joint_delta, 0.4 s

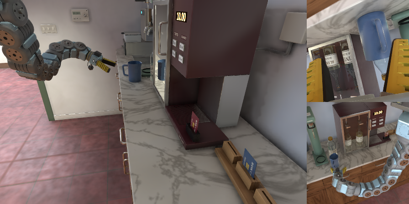R joints -51 7 -7 23 -79 -34 71, 586 206 94, 64 -61 -45, 69 72 0, 92. Torso joints 534. Base. Camera 108 -837 433, 54 71 -46, 80 -61 0

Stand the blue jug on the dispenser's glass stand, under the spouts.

R500500500500500500499501 B521544500
